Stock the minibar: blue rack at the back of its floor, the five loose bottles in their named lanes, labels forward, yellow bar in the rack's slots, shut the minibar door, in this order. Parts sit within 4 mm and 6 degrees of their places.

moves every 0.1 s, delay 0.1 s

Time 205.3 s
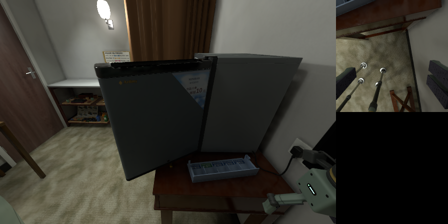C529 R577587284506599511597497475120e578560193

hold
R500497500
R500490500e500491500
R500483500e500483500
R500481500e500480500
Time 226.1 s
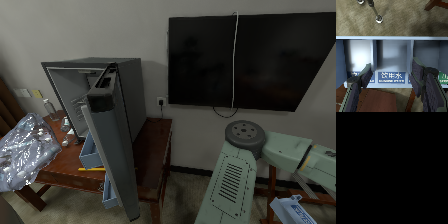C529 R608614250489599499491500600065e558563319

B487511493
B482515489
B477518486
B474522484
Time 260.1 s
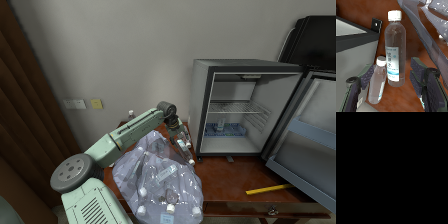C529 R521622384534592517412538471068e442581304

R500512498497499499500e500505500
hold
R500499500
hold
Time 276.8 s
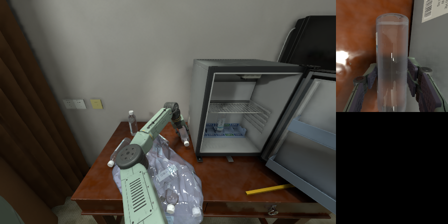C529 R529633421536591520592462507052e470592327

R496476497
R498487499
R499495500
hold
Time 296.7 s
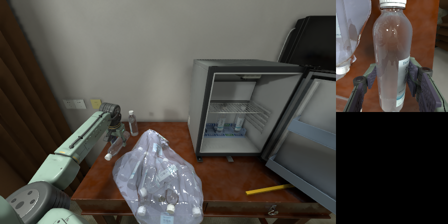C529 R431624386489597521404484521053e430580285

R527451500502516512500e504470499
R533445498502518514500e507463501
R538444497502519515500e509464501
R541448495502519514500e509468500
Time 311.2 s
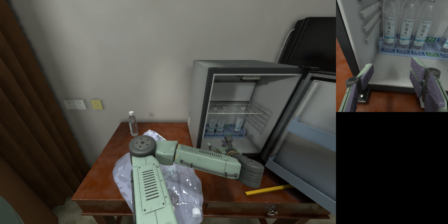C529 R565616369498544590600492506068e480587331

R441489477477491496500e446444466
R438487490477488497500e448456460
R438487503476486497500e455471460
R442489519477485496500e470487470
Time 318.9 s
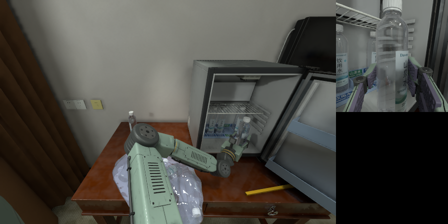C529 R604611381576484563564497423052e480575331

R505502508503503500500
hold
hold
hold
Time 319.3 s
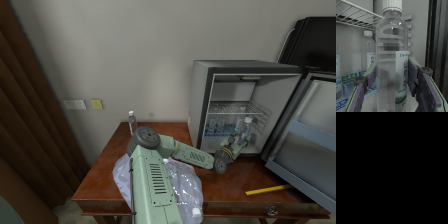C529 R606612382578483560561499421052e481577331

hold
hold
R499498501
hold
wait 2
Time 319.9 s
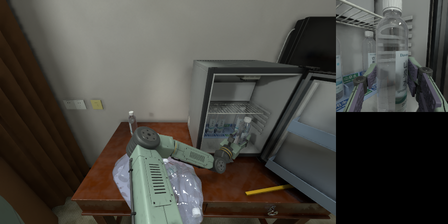C529 R605612383578483561561499421052e481577331

R500502502501500500500
R500506503
R500511504
R500512505
R500508504
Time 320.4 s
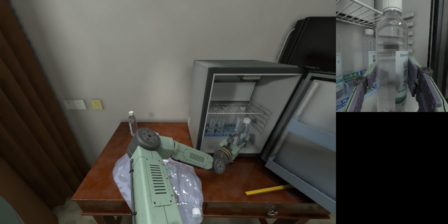C529 R605615384578482560561500421052e481579331

R500504501
hold
R499502500500500500516
Re501495500
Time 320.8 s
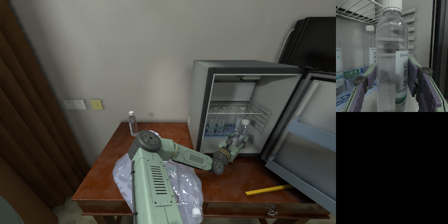C529 R605617385578482560561500421052e482582332

hold
hold
hold
R501500500
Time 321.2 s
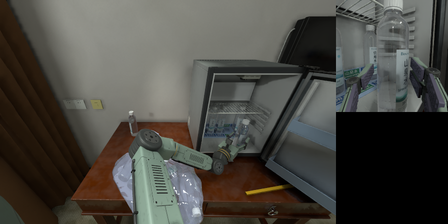C529 R605617385578482560561500421069e482580332

R501500500499499501500
R500500499498495502500
R500499499498489502500
R501500499496482504500
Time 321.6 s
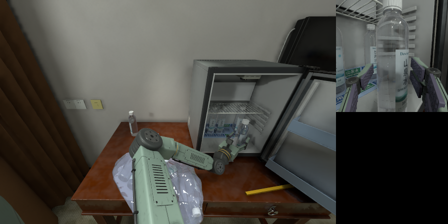C529 R605617385575485565566500424068e484579332

R502501499493476505500
R502502499492474505500
R501503499492473505500
R501502499491473505500
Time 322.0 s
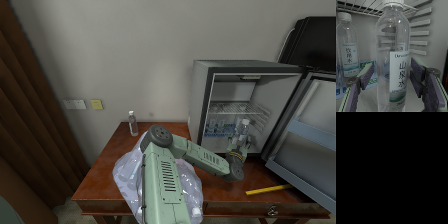C529 R606617385549496587587499451068e498578336

R502502498491473504500e547508505
R501502499491473502500
R501502499491474501500
R502502499493479500500
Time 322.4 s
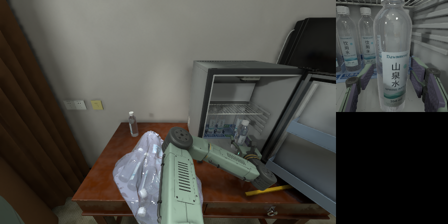C529 R606620384510511599599500490068e518584337

R501500499495486500478
R500500499497492500500
hold
hold
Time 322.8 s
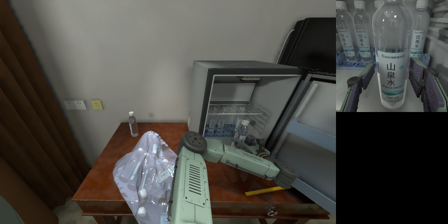C529 R607620384492518598600500508058e525586336

R500500501
hold
R500500501500500500492
hold
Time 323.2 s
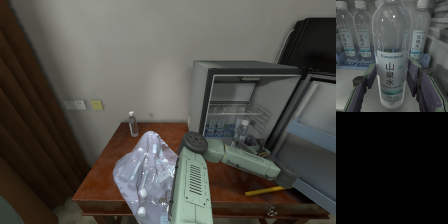C529 R607620384492517598600500508053e525586336

hold
hold
R500500500
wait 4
R500501500
hold
hold
R501498503500501500500
R502495508500502500500
R505493521500503500500
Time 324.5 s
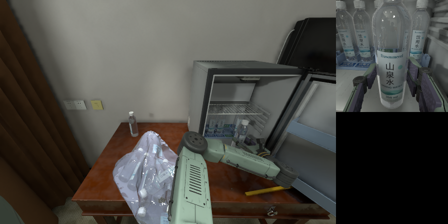C529 R607620385493518598600500507053e525586336

R507493534501504500500e496492500
R506495540501504499500
R503498539500503499500
R501498536
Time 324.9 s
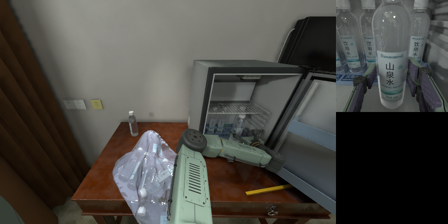C529 R609617402498518598600500502053e523583336

R500499532501501500500
R501500526
R500501521
R500501512
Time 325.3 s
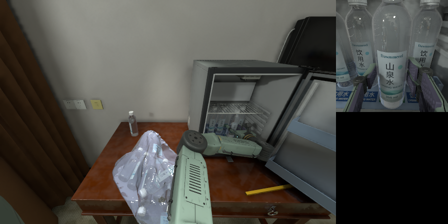C529 R610617413498518598600500502053e524584336

R500501505
hold
R500501500500500500510
R500501500500500500508
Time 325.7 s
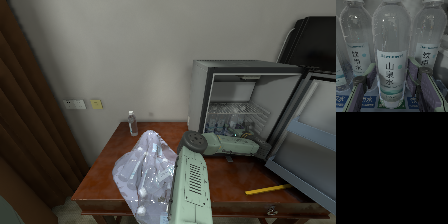C529 R610618415499517598600500501053e525585336

hold
hold
hold
R500500497
R500501493502500500500
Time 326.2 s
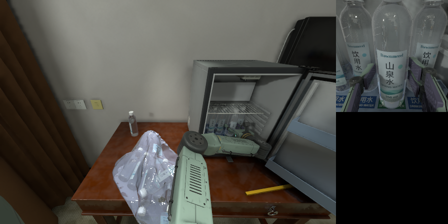C529 R610618415499517598600500501061e525585336

R500504487507501500500
R500507483511501500500
R500508484511500500500
R500506489508500500500
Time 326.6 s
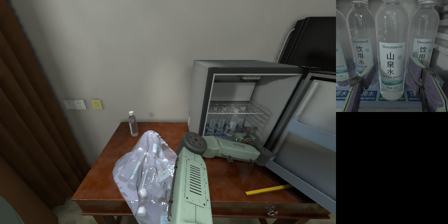C529 R610620409500506600600500500061e525588336

R500504494505500500500
hold
hold
R500499500500500500473
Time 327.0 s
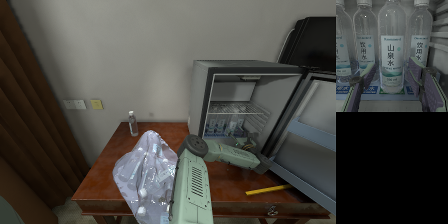C529 R609621407500500600600500500061e526590336

hold
hold
hold
hold
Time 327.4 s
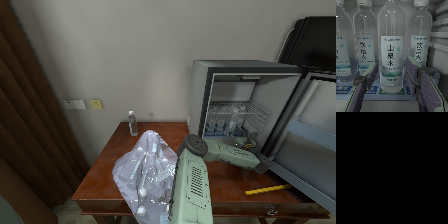C529 R610621407500500600600500500044e526589336

hold
hold
hold
R500500502
R500500505e501495501
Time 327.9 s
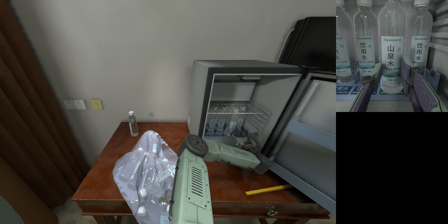C529 R610621407500500600600500500034e526589336

R500500510e502496501
R500500514
R500501516
R500501516
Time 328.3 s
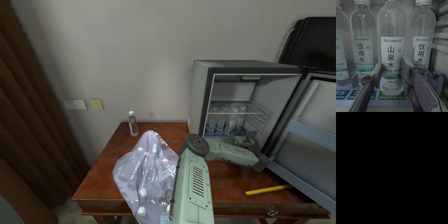C529 R610621412500500600600500500034e527589336

R500501512
R500500508
hold
hold
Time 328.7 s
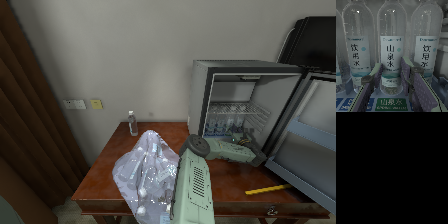C529 R610621416500500600600500500034e528590335

hold
R499500494
R496499487498501500496
R485495479494503498500
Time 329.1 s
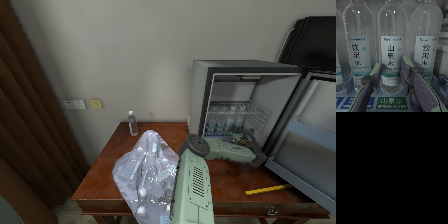C529 R609621414500500600600500500034e527589335

R472490472489504495500
R458484471483505494500
R450479473479506493500e424468493
R447476470476504493500
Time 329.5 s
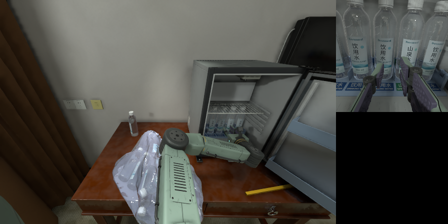C529 R592615401509524597599490493030e499578336

R450475465476500494500
R454475458476495494500
R460478453476490494500
R466481448477486494500
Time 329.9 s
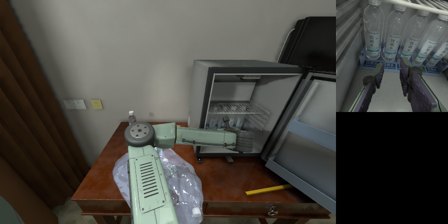C529 R572604383508555583598479504030e477569328

R470483444479482494500e492487494
R474489444481479494500e498475493
R478495444483477493500e501471492
R484503448486475491500e504473492
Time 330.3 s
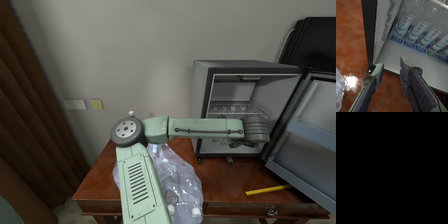C529 R561600362496574567591475533030e474564325

R489510453489473491500e508482497
R493516457493471492500e516492504
R498519461496471493500e521487504
R501517467499472495500e527478501
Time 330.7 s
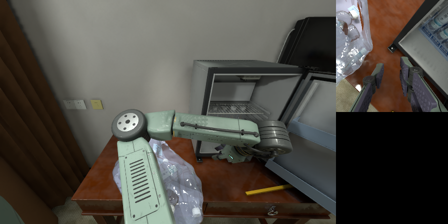C529 R557604342483584552566471569030e477556324

R502515470501473498500e531481503
R503511478500480499500e526491504
R502506487500487499500
R500502494
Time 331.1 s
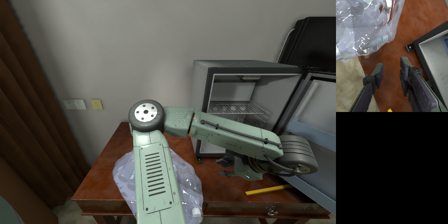C529 R558610331469584545538468587030e488549325

R500501498499498500500
R501500500
hold
R500500500
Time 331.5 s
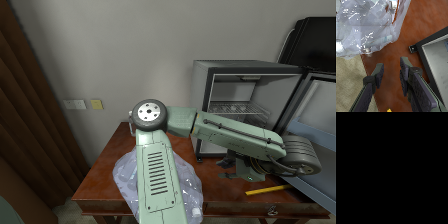C529 R558610330468584543535468588030e490549326

B500496500
B500490500
B500484500
B501478500
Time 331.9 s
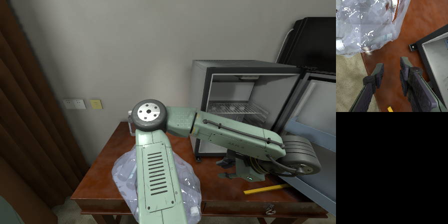C529 R558610330468584543535468588030e490549326

B501472500
B501467500
B500464500
B500462500
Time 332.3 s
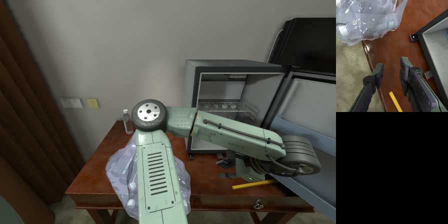C529 R558611330468584543535468588030e490549326

B501461500
B501460500
B501462500
B501463500
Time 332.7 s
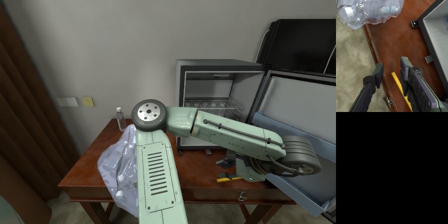C529 R558611330468584543535468588030e490549326

B501466499
B500470499
B500475500
B500481501
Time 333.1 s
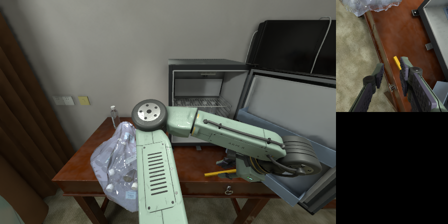C529 R558611330468584543535468588030e489549326

B500488500
B500494500
hold
hold
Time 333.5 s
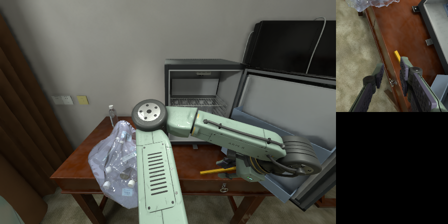C529 R558610330468584543535468588030e490549326

hold
hold
R502504504498498498500
R504509510495495495500
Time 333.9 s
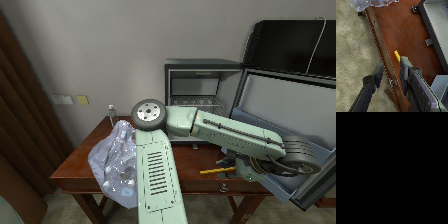C529 R558611330468585542534469589030e490550326

R508517518492490490500
R512525525489486486500
R514530530486484483500
R515533532486483482500e485539507
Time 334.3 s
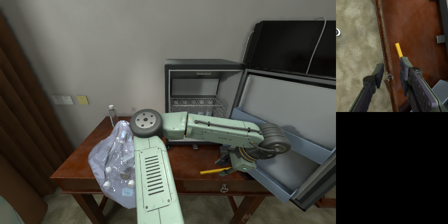C529 R562619339477594525514478596030e487558328

R516535531487484483500e490539506
R515535528488486485500e494538505
R512529519492490489500
R507519511496494494500
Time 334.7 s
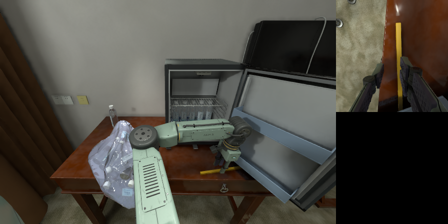C529 R568634351496600502489497599030e482575331

R504509505
R501503501500500499500
R500500500
hold
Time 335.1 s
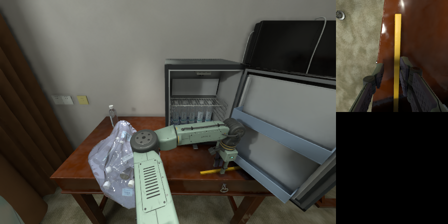C529 R570638353500600500485500599030e482581332

R500501500
R500506499
R499512498
R499514499
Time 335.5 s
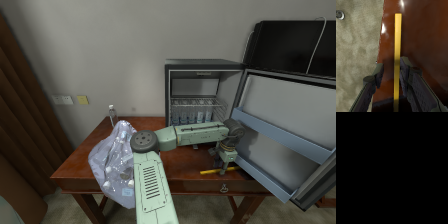C529 R570640353500600500486500599030e482582332

R500511500
R500507500
R500505500
R500505502
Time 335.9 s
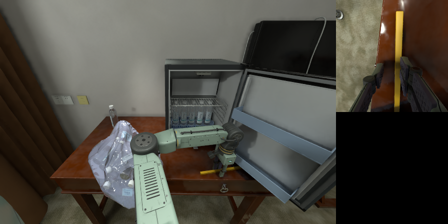C529 R570643353500600500486500599030e482584332

R499505505
R499505506
R499506506e500499500
R499503506
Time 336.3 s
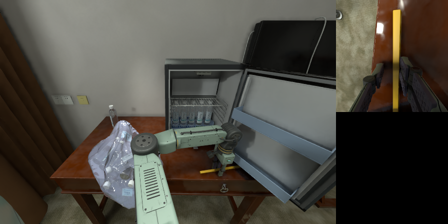C529 R569645355500600500486500599030e482584332

R499502506
hold
hold
hold
